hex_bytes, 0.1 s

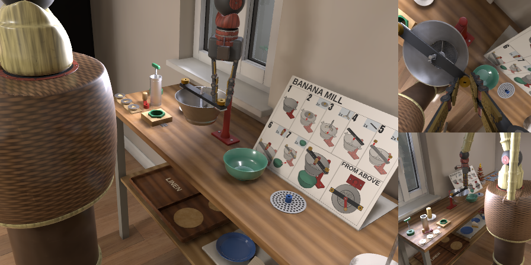R 89 437 1042, 0 100 0, 97 0 -23, 26. Base. Camera 665, 2 48 88, 100 -5 0

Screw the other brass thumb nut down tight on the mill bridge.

7F98017FC80081DA91FFF800800800
